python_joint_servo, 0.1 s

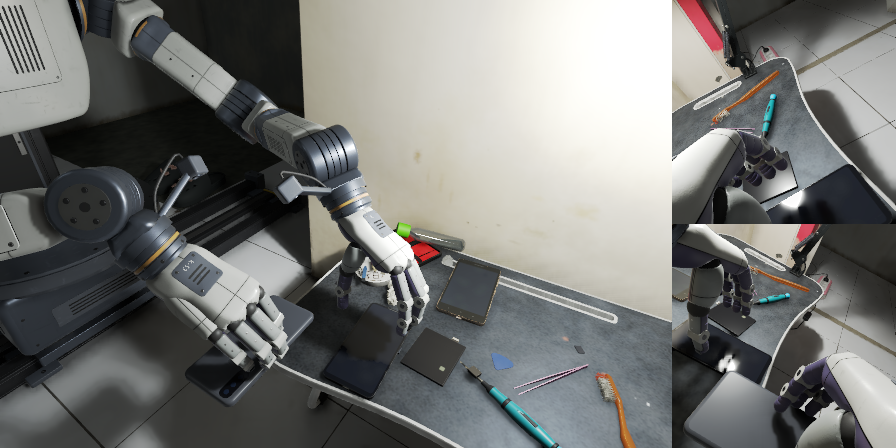R joints 55 21 -62 84 -145 61 -125, 653 -17 328, 2 26 -97, 99 10 4, 50, tips 17 15 125, 21 71 125, 3 88 126, -13 86 121, -27 78 109. L joints 53 16 -45 60 33 -55 36, 751 110 309, 6 -23 -97, -100 -3 -6, 78, tips 15 0 125, 21 -93 126, 4 -93 125, -13 -93 122, -27 -95 107. Torso joints 154. Camera 931 -235 692, -48 70 -53, 82 57 0
right.servo_j([0.953, 0.373, -1.085, 1.467, -2.538, 1.073, -2.181])
right.gripper.move(0.050)
right.move_thumb(0.017, 0.015, 0.125)
right.move_index(0.021, 0.071, 0.125)
right.move_middle(0.003, 0.088, 0.126)
right.move_ring(-0.013, 0.086, 0.121)
right.move_little(-0.027, 0.078, 0.109)
left.servo_j([0.933, 0.271, -0.789, 1.050, 0.570, -0.961, 0.628])
left.gripper.move(0.078)
left.move_thumb(0.015, 0.000, 0.125)
left.move_index(0.021, -0.093, 0.126)
left.move_middle(0.004, -0.093, 0.125)
left.move_ring(-0.013, -0.093, 0.122)
left.move_little(-0.027, -0.095, 0.107)
torso.move(0.154)

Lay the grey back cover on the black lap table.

right.servo_j([0.962, 0.251, -1.126, 1.393, -2.614, 1.082, -2.113])
right.gripper.move(0.035)
right.move_thumb(0.016, 0.029, 0.123)
right.move_index(0.021, 0.072, 0.125)
right.move_middle(0.004, 0.077, 0.124)
right.move_ring(-0.013, 0.083, 0.121)
right.move_little(-0.028, 0.078, 0.109)
left.servo_j([1.010, 0.301, -0.791, 1.095, 0.590, -1.102, 0.590])
left.gripper.move(0.079)
left.move_index(0.021, -0.094, 0.125)
left.move_little(-0.027, -0.094, 0.107)
